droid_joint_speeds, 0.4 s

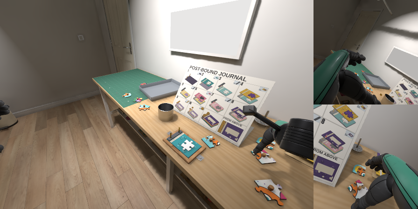R joints 97 72 -89 126 32 -87 109, 555 -316 107, 33 -3 -94, 64 -73 25, 96, tips 15 -9 124, 22 102 125, 4 103 125, -12 103 122, -28 101 104. L joints -10 12 70 140 104 -56 26, 363 393 286, 69 -71 -14, -69 -60 -41, 96, tips 15 12 123, 21 -106 124, 4 -106 125, -13 -107 122, -28 -104 102. Torso joints 152. Base. Head 8 17. Camera 205 12 453, 85 13 -52, 13 -99 -3

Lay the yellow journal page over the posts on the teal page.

[-0.02, 0.31, 0.09, -0.51, 0.43, 0.50, -0.72, 0.00, 0.000, 0.000, 0.000, 0.000, 0.000, 0.000, 0.000, 0.000, 0.000, 0.000, 0.000, 0.000, 0.000, 0.000, 0.000, 0.00, 0.00, 0.00, 0.00, 0.00, 0.00, 0.00, 0.00, 0.000, 0.000, 0.000, 0.000, 0.000, 0.000, 0.000, 0.000, 0.000, 0.000, 0.000, 0.000, 0.000, 0.000, 0.000, -0.001, 0.000, 0.000, 0.000, 0.00, 0.00]
